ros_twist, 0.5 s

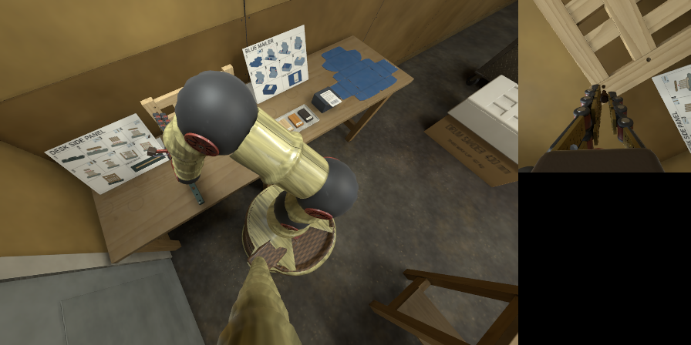R 633 164 400, 99 -12 -1, 5 49 -87, 11. Base. Camera 21 156 956, 30 -25 -92, -63 -77 0

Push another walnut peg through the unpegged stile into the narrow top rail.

twist: {linear: {x: 0.007, y: 0.000, z: 0.002}, angular: {x: 0.00, y: 0.00, z: 0.00}}
gripper: {position: 0.000}
cmd_vel: {linear: {x: 0.000, y: 0.000}, angular: {z: 0.000}}
